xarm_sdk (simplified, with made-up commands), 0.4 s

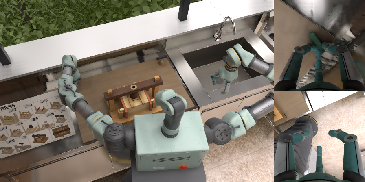R 331 -337 308, 0 0 -100, -57 -82 0, 59, tips 0 -38 146, 32 18 146, -33 19 146. L 618 498 30, 10 7 -99, 17 98 9, 8, tips 0 17 147, 7 -7 144, -7 -7 144. Base. Camera -394 163 1352, 57 -4 -82, -7 -100 0
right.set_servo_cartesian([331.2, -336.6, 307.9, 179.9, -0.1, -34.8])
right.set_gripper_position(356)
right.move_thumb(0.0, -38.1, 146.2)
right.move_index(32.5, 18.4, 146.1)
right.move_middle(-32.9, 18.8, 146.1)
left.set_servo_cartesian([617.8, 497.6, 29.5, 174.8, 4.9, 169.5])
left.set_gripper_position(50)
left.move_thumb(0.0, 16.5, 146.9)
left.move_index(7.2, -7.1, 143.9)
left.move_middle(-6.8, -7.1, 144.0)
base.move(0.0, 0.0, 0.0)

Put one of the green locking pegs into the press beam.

right.set_gripper_position(354)
right.move_thumb(0.0, -37.5, 146.1)
right.move_index(31.7, 17.8, 146.0)
right.move_middle(-32.6, 18.7, 146.0)
left.set_servo_cartesian([607.8, 457.6, 78.7, 174.8, 4.9, 158.5])
left.set_gripper_position(0)
left.move_thumb(0.0, 9.2, 143.5)
left.move_index(3.9, -2.6, 141.5)
left.move_middle(-3.6, -2.5, 141.6)
